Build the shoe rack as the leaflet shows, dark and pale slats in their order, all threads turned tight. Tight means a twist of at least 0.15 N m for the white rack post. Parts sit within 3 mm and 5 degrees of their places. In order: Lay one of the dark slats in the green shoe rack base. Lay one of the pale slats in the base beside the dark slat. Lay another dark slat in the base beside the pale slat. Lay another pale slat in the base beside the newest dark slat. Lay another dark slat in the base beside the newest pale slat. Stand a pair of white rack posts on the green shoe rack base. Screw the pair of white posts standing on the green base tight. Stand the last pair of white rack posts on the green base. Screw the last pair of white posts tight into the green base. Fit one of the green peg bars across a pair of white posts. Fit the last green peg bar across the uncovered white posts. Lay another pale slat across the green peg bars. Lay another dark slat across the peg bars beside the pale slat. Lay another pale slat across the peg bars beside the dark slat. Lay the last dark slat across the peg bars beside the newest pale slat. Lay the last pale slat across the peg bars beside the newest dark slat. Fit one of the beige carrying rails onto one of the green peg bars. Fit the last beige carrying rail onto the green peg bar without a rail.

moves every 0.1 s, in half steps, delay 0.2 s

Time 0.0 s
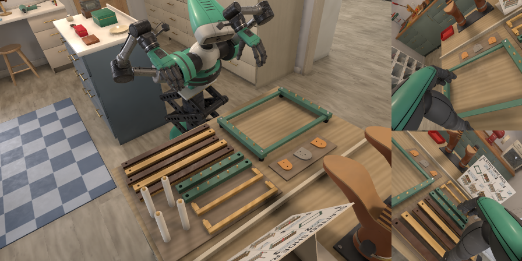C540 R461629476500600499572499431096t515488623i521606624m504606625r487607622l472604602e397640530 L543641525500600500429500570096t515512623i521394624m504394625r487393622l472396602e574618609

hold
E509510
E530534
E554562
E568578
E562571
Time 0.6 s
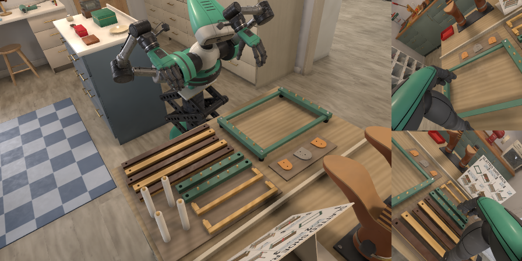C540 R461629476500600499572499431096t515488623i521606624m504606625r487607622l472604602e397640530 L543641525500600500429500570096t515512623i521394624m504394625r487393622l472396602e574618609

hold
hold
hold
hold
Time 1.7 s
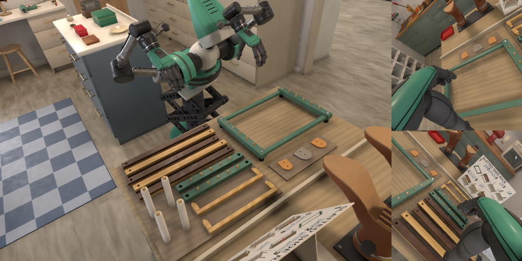C540 R461629476500600499572499431096t515488623i521606624m504606625r487607622l472604602e397640530 L543640525500600500429500570096t515512623i521394624m504394625r487393622l472396602e574618609

R497456506e495462494 L496454504e497480491
R498448504e496450496 L497448503e493474493
R499444501e496444501 L499446501e490468495
R500454500e493450501 L500456500e492470500
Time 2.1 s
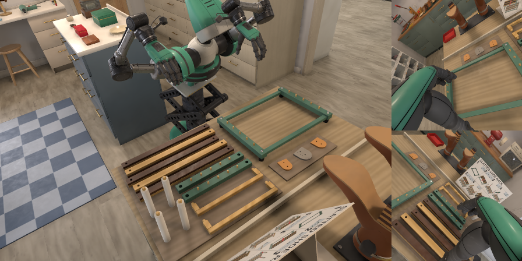C540 R460622477501600499572498431096t515488623i521606624m504606625r487607622l472604602e396635528 L542632526500600499429501570096t515512623i521394624m504394625r487393622l472396602e573616607

R500458500499500499500e491454503 L500460500499500499500e493470501
R501460499e490454504 L500462500e491468503
R500460500e493452504 L500460500e491468503
R501460501e493452504 L500460500e490468501
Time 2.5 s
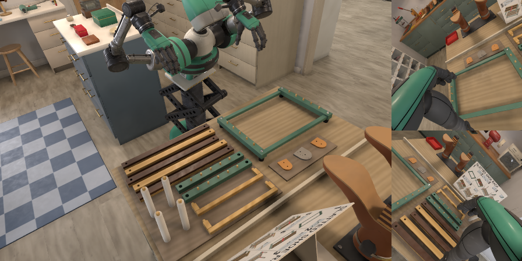C540 R460611477501600499572498431096t515488623i521606624m504606625r487607622l472604602e395623529 L542622526501600499429501570096t515512623i521394624m504394625r487393622l472396602e571609607

R503458500e494450505 L500460500e490468501
R501462499e494452505 L501462501e490470501
R500466500e493458504 L503466500e493472501
R500462500500500500500e493454504 L501462499e490470501
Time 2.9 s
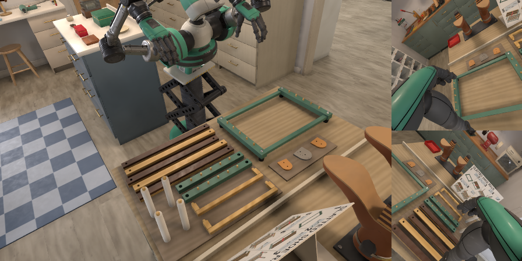C540 R460602477501600498572498431096t515488623i521606624m504606625r487607622l472604602e393612530 L542613526501600498429502570096t515512623i521394624m504394625r487393622l472396602e569601607

R501458499e494448505 L501460499501500501500e489468500
R501460499e496448504 L500462500e489472500
R501462499e496450504 L500462500e490474498
R501462499501500501500e496450504 L501462499e489476497
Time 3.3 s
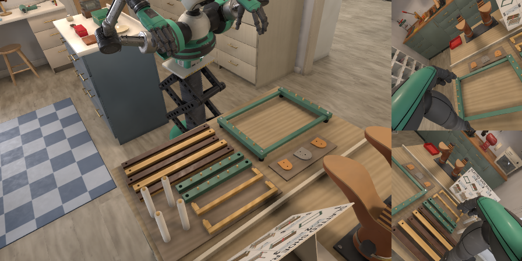C540 R460593476501600498572498431096t515488623i521606624m504606625r487607622l472604602e392601531 L542604525500600499429501570096t515512623i521394624m504394625r487393622l472396602e567595607

R503466497e497454503 L503466497e492478497
R503476497e494466500 L503478497e493486496
R503486497e497482497 L503490497e495502491
R501496499 L501496499501500501500e496512490
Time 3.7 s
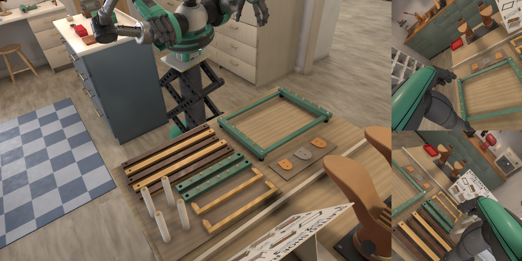C540 R460585476500600499572499431096t515488623i521606624m504606625r487607622l472604602e391590532 L542596525500600499429501570096t515512623i521394624m504394625r487393622l472396602e565589607

L501502499e497506494
hold
hold
hold
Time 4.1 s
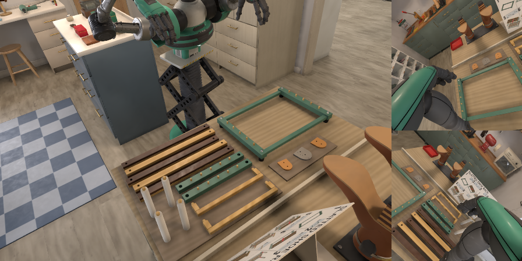C540 R461584475500600499572499431096t515488623i521606624m504606625r487607622l472604602e390588531 L543595525499600500429499570096t515512623i521394624m504394625r487393622l472396602e564590605

hold
Li501500500r500505501
Lm501500500r500528499l501515506
Li502500500m502500500r501560477l505546502
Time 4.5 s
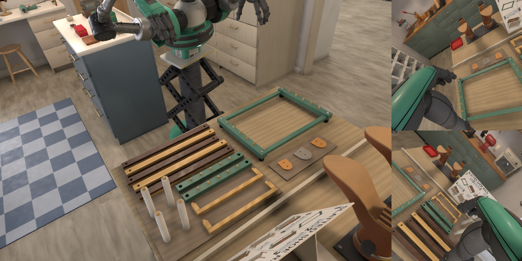C540 R461584476500600499572499431096t515488623i521606624m504606625r487607622l472604602e390588531 L543595525499600500429500570096t515512623i521394624m504394625r487393622l472396602e564590605

R501498501 Lr502557452l507562477
Lr505531448l506545454
Lr502506469l504516459
Lr500500490l501501482
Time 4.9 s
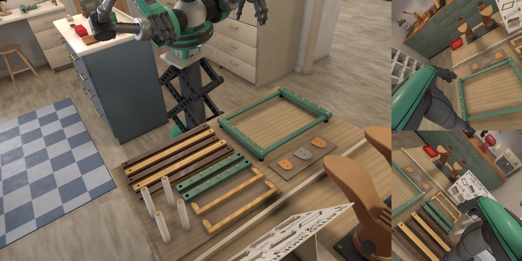C540 R461584475500600499572499431096t515488623i521606624m504606625r487607622l472604602e390588531 L543595525499600500429500570096t515512623i523395624m506394625r489453598l475445602e564590605

Lr500500498
Ll501500498
Ri501500500r500495501 Lr500500499
Rm501500500r500472499l501485506
Ri502500500m502500500r501440477l505454502 Ll500500499
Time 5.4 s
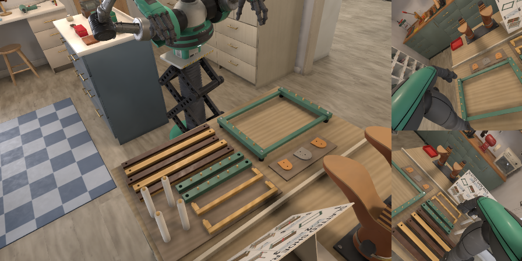C540 R461584476500600499572499431096t515488623i521606624m504606625r487607622l472604602e390588531 L543595525499600500429500570096t515512623i523394624m506394625r490460567l479462562e564590605

Rr502443452l507438477 Ll500500499
Rr505469448l506455454
Rr502494470l504484459
Rr500500493l500499480
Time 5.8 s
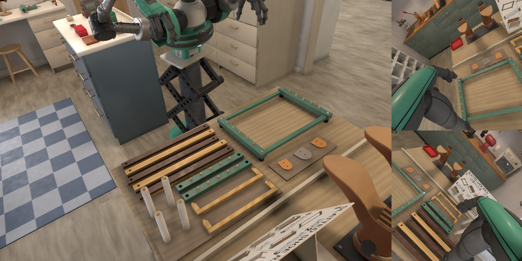C540 R461584476500600499572499431096t515488623i523605624m506606625r489546598l474555602e390588531 L543595525499600500429500570096t515512623i523394624m506394625r490460566l479461560e564590605

Rr500500498l501500497
R501504499t500504501i500493501m500496500r500500498l501500497 L500504500t500496501i500507501m500504500
R509516495t500510501i500487501m500490500 L504516499t500490501i500513501m500510500e508498509
R519536491t500511501i501486501m500488500l500501498 L510536493t500489501i501514501m500512500e515496516
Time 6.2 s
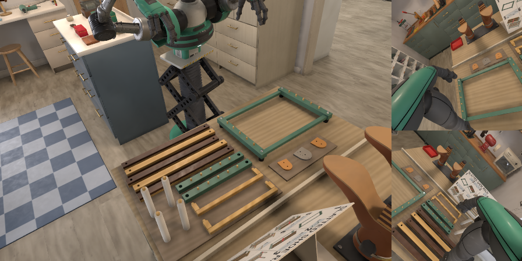C540 R461584476501600499572499431096t515488623i523606624m506606625r490540569l478538562e390588531 L543595525499600500429500570096t515512623i523394624m506394625r490460566l479461560e564590605

R530558483t500513500i501489500m500488500 L516560488t500487500i501511500m500512500e522498523
R539576477t500512500i500489500m500488500 L520578487t500488500i500511500m500512500e525500526
R545586475t500512500i500489500m501488500 L522588485500502500500t500488500i500511500m500512500e523502525
R546592473t500513500i500489500m501488500 L523592484t500487500i500511500m500512500e521520513
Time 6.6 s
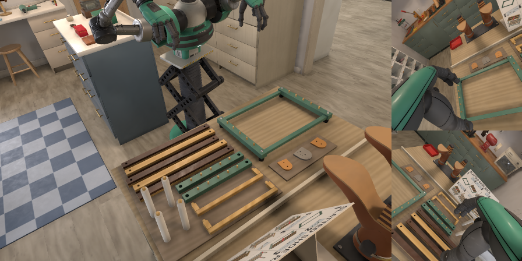C540 R465592473500600499572499431076t515500624i524589626m506593625r490540566l479539560e391592529 L545603523500600500429500570076t515499624i524410626m506407625r490460566l479461560e567590608

R546590473t500511500i500490500m500488500 L523592484t500489500i500510500m500512500e517538503
R548590475t500509500i500494500m500495500 L523594484t500491500i500506500m500505500e517548501
R546590476t500502500i500497500m500495500 L520592484t500498500i500503500m500505500e511542498
R545592475500502500500t500502500m500497500 L522594485t500498500
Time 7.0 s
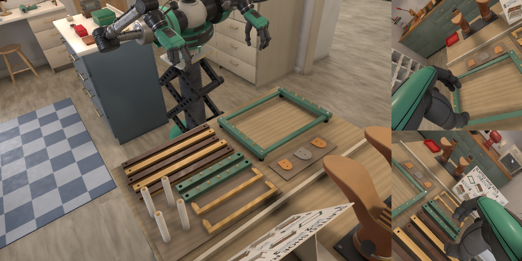C540 R474611467500600499572500431046t515516624i524576626m507578625r490540566l479539560e393600525 L549623519500600500429500571045t515484624i524424626m506422625r490460566l479461560e572594611

R545590472t500503499i500497499m500497499r500500499 L523592484t500497499i500503499m500503499l500500499
R548588472t499500500i500499500m500499500 L523592484t499500500i500501500m501501500
R546590473t500502500i500499500m500499500 L523594484499502499500t500497500i500502500m500502500
R546590473t501507499i499497499m500496499r500500498l500500498 L520594484t501492499i499504499m500504499r500500498l500499498
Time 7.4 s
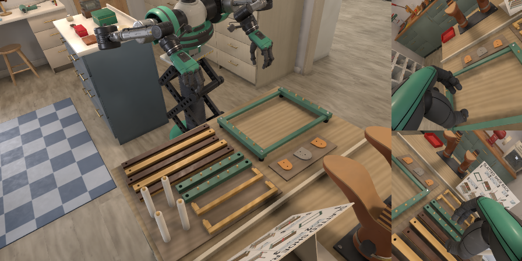C540 R484631461500600500571500430037t515520624i524572625m506573625r490540566l479539560e396597523 L554643516500600500429500571037t515480624i524428625m506427625r490460566l479461560e574604611

R546590473t500501500i500501500m499500500r500500501l501500500 L522592485t500499500i500499500m500499500r499500500l500499500
R546590471m500501500r500500501 L523592484500500500500t500502500m500498500r500500501l500500501
R546590471m500502501l500500501 L523592484m500498501r500500501
R546586473 L520590484
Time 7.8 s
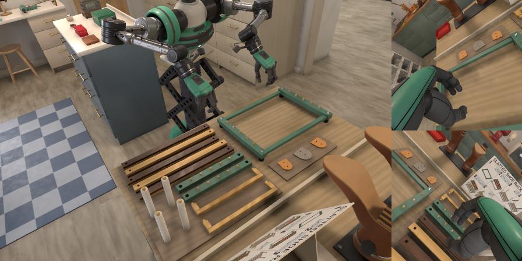C540 R494651455500600500571500430030t515525624i523570625m506570625r490540565l479539559e407590518 L559664512500600500430500571029t516474624i523431625m506430624r490460565l479461558e574614610

R539580477497502497500 L517582486e486534491
R530568483 L513568491
R519546491 L507546496
R510526496 L503526500
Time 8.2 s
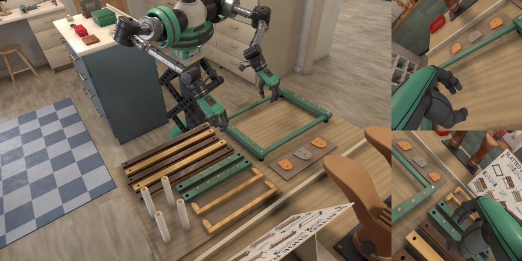C540 R503671449500600500571500430035t515522624i524572625m506572625r490540566l479539560e422590512 L564683508500600500430500571035t515478624i524428625m506428625r490460566l478461560e571624608

L500508500
R501500499
hold
hold
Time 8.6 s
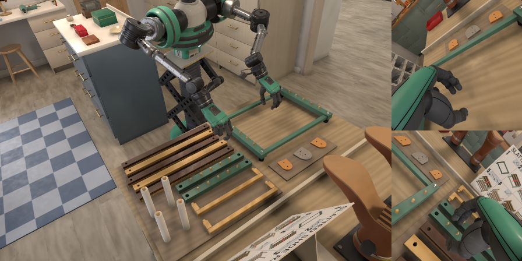C540 R506678448501600499571499430035t515522624i524572625m506572625r490540566l479539560e427592510 L565690507500600500430500571035t515478624i524428625m506428625r490460566l478461560e570627607

B501498498
B503489493
B506476484
R494504494 B509463474
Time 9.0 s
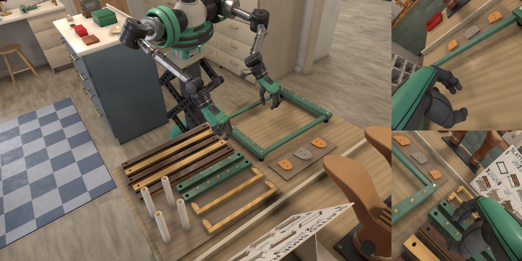C540 R505677447501600499571499429035t515522624i524572625m506572625r490540566l479539560e427592510 L564690507500600500430500572035t515478624i524428625m506428625r490460566l478461560e570627607

L492502489501502499500 B512452466
B514444461
L497500497 B515441459
B514443460
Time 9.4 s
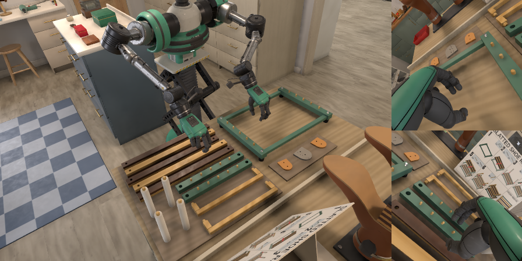C540 R481678430500600499564499424035t515522624i524572625m506572625r490540566l479539560e411592500 L544690484500600500437500578035t515478624i524428625m506428625r490460566l478461560e560627587

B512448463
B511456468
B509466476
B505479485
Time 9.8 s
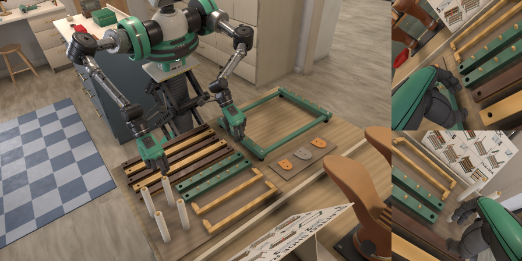C540 R444678408501600499555499417035t515522624i524572625m506572625r490540566l479539560e383592487 L514691454500600500447500585035t515478624i524428625m506428625r490460566l478461560e542627555

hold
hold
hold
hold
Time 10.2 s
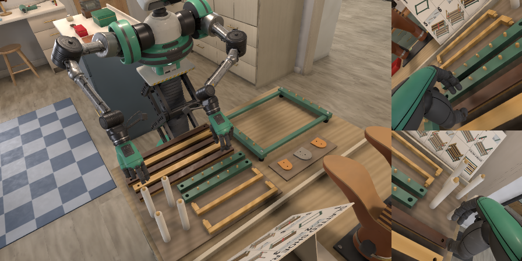C540 R432678403501600499552499415035t515522624i524572625m506572625r490540566l479539560e371592482 L503691446500600500450500586035t515478624i524428625m506428625r490460566l478461560e533627543

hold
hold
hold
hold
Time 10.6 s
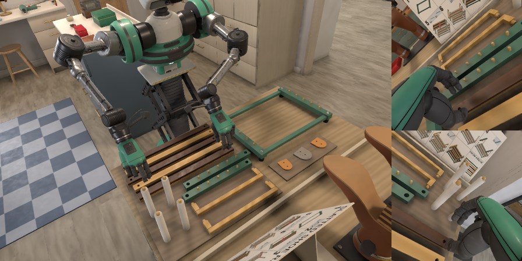C540 R433678403500600499552499415035t515522624i524572625m506572625r490540566l479539560e371592483 L504690447500600500450500586035t515478624i524428625m506428625r490460566l478461560e533627543

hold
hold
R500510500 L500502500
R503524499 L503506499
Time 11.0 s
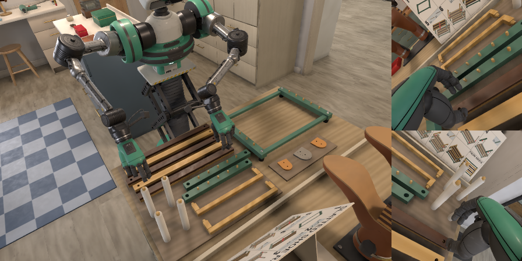C540 R433677404500600499552499415035t515522624i524572625m506572625r490540566l479539560e371592482 L504690447500600500450500586035t515478624i524428625m506428625r490460566l478461560e533627543

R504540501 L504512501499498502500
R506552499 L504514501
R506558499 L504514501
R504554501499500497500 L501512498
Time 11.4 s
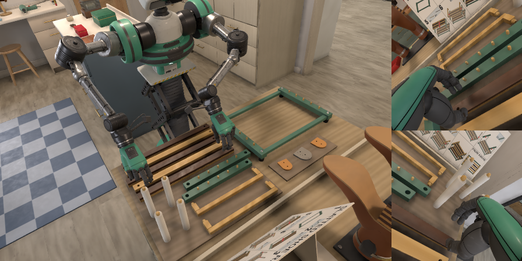C540 R434684403500600499552499415035t515522624i524572625m506572625r490540566l479539560e373593481 L504692447499600499449500586035t515478624i524428625m506428625r490460566l478461560e533628543

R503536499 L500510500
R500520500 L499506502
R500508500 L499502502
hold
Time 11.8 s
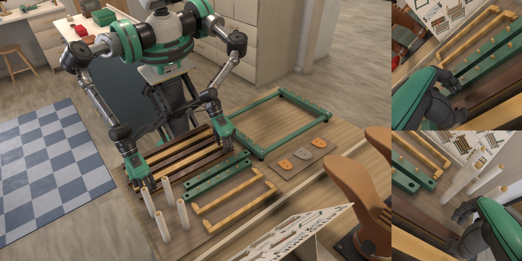C540 R435694403501600499552498415035t515522624i524572625m506572625r490540566l479539560e378597478 L505695447499600499449500586035t515478624i524428625m506428625r490460566l478461560e533629543

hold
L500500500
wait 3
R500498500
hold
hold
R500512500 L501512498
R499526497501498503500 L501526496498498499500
